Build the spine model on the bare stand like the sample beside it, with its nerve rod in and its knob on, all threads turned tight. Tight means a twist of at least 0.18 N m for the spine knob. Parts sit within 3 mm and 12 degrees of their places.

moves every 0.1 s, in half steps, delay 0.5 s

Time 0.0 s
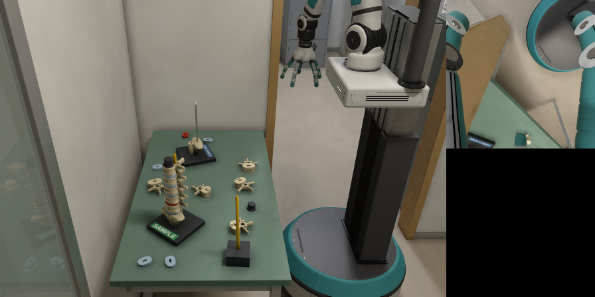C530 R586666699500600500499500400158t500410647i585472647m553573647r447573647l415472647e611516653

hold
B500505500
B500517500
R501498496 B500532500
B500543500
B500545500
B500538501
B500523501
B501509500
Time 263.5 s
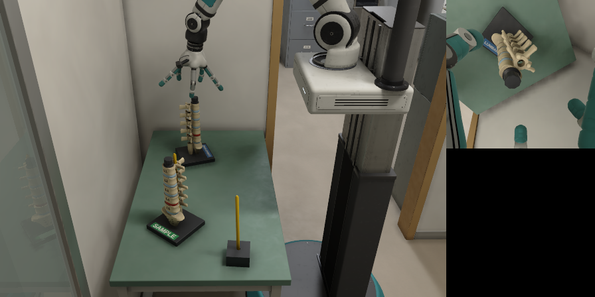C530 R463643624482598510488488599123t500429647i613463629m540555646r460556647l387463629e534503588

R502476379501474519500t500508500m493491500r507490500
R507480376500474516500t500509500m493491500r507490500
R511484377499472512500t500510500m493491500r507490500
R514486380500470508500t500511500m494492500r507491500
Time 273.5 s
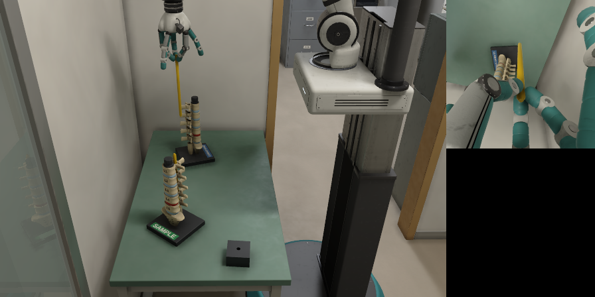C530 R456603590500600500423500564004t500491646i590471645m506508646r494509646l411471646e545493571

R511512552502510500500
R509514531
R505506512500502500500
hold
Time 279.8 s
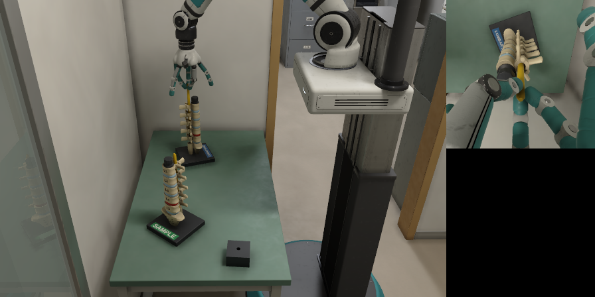C530 R461647627499600498440501580005t500490646i590471645m506508646r494509646l411471646e526511593

R502518499
R502510499
R502504499
hold
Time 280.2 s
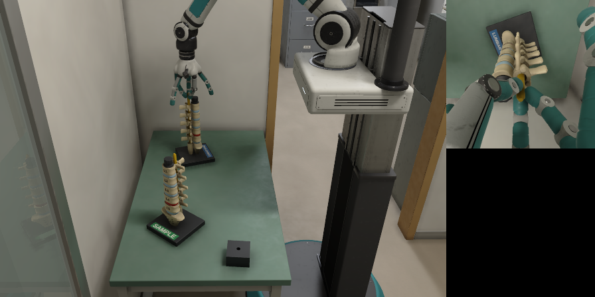C530 R461656627499600498440501580005t500491646i590471645m506509646r494509646l411471646e522516596

hold
Rt500507496m496494496r504494496
Rt500499500m500499500r500499500
Rm500501500r500501500
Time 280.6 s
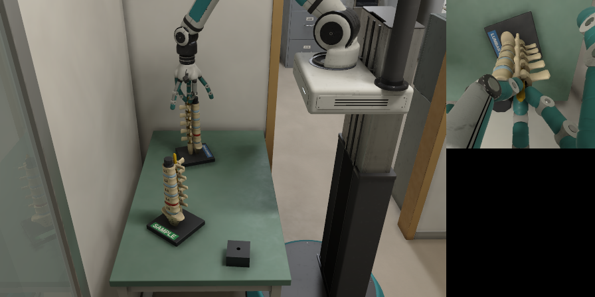C530 R461659627499600498440501580005t500491646i590471645m506509646r494509646l411471646e520519597

Rt500499500m500501500r500501500
Rm500501499r500501499
Rt500499500i502499499m501501500r499501500l498499499
Rt500494500i503499499m503504500r497504500l497499499
Rt500490500i513496493m506508500r494508500l487496493
R502498500t500488500i516495490m507509500r493509500l487496492
Rt500489500i515495490m507509500r493509500l487496492
Ri511496492l490497492
Ri508497494l490497492
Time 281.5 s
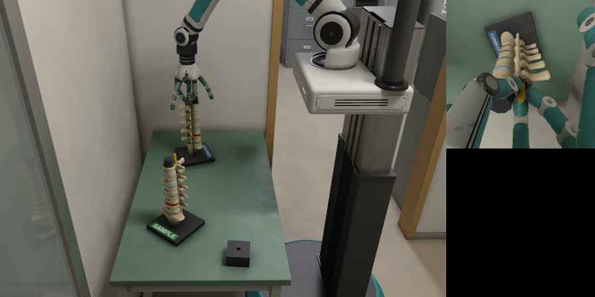C530 R461660627499600498440501580009t500489647i590471644m508511646r492511646l411471645e520519597

Rl492497493
Ri502499498
hold
Ri502499498
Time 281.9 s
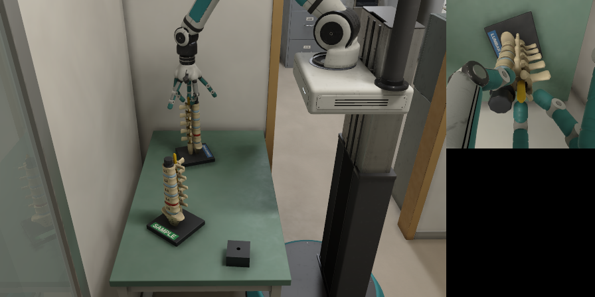C530 R461660627499600498440501580034t500475647i606466635m515520646r485520646l397466637e520519597

Rm499500500
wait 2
R502482500t500496500m502503500r498503500
R502464500t500493500m505506500r496505500
R502450499503500505500t500490500m506508500r494508500
